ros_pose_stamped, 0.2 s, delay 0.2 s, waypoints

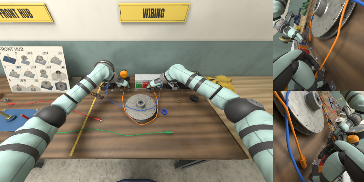R 663 -111 30, 35 2 -94, -4 100 0, 11, tips 14 23 90, 14 56 91, 5 37 63. L 672 83 29, 37 -1 -93, 4 100 0, 0, tips 16 -32 90, 16 -44 92, 6 -37 53. Base. Head 0 31. Camera 201 0 466, 71 0 -70, 0 -100 0
right_pose: {position: {x: 0.6628, y: -0.1111, z: 0.0299}, orientation: {x: -0.020, y: 0.984, z: 0.004, w: 0.177}}
right_gripper: {position: 0.0107}
right_thumb: {thumb_x: 0.0142, thumb_y: 0.0231, thumb_z: 0.0903}
right_index: {index_x: 0.0144, index_y: 0.0559, index_z: 0.0912}
right_middle: {middle_x: 0.0053, middle_y: 0.0368, middle_z: 0.0626}
left_pose: {position: {x: 0.6716, y: 0.0830, z: 0.0287}, orientation: {x: 0.020, y: 0.982, z: -0.003, w: 0.189}}
left_gripper: {position: 0.0000}
left_thumb: {thumb_x: 0.0157, thumb_y: -0.0316, thumb_z: 0.0896}
left_index: {index_x: 0.0158, index_y: -0.0442, index_z: 0.0916}
left_middle: {middle_x: 0.0058, middle_y: -0.0374, middle_z: 0.0531}
base: {forward: 0.0000, left: 0.0000, turn_left: 0.000}
head: {pan: 0.001, tilt: 0.548}

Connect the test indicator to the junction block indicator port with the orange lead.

right_pose: {position: {x: 0.6470, y: -0.1129, z: 0.0232}, orientation: {x: -0.025, y: 0.994, z: 0.003, w: 0.102}}
right_gripper: {position: 0.0105}
right_thumb: {thumb_x: 0.0143, thumb_y: 0.0229, thumb_z: 0.0903}
right_index: {index_x: 0.0143, index_y: 0.0556, index_z: 0.0911}
right_middle: {middle_x: 0.0053, middle_y: 0.0369, middle_z: 0.0628}
left_pose: {position: {x: 0.6740, y: 0.0839, z: 0.0289}, orientation: {x: 0.014, y: 0.981, z: -0.002, w: 0.193}}
left_gripper: {position: 0.0008}
left_thumb: {thumb_x: 0.0180, thumb_y: -0.0487, thumb_z: 0.0795}
left_index: {index_x: 0.0201, index_y: -0.0272, index_z: 0.0792}
left_middle: {middle_x: 0.0058, middle_y: -0.0375, middle_z: 0.0540}
base: {forward: 0.0001, left: 0.0002, turn_left: 0.000}
head: {pan: -0.001, tilt: 0.548}
